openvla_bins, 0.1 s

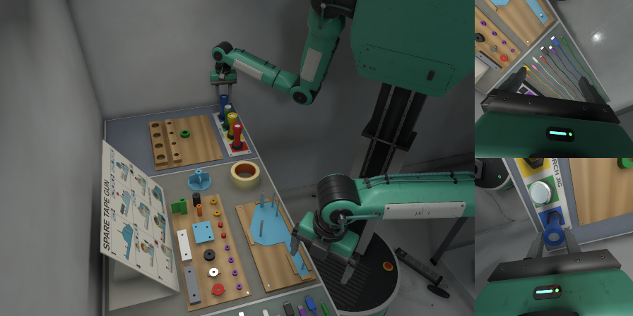R -60 -274 1552, 0 76 65, -99 10 -11, 41. L 180 232 764, 0 75 66, 82 37 -42, 110. Base. Camera 929, 1 -75 -66

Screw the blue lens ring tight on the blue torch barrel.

128 128 128 128 132 133 82 128 128 128 128 128 128 255 128 128 128
